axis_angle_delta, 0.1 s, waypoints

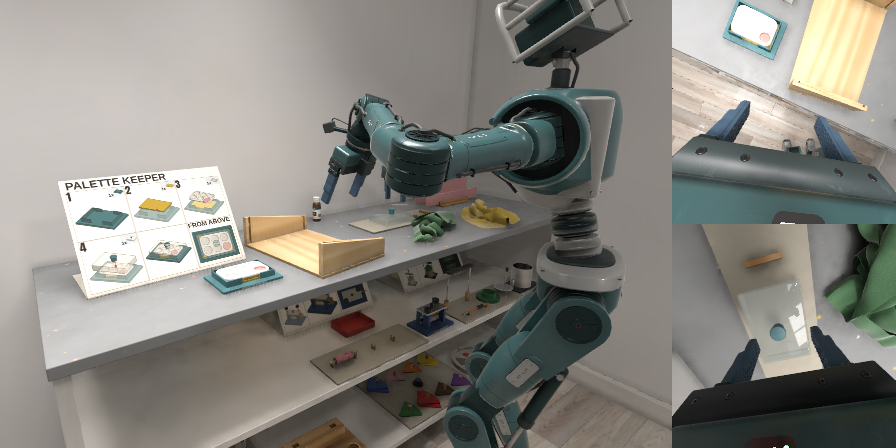R 558 -393 103, -2 -1 -100, -91 42 1, 72. L 449 257 245, 41 -9 -91, -21 -98 0, 90. Base. Camera -11 1115 447, 46 -84 -27, -88 -48 0

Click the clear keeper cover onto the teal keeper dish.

right position: 0.4 -0.2 -0.6; rotation: -0.35 -0.65 -0.68 0.9
left position: 0.0 -0.1 0.0
base: 0.0 0.0 0.0
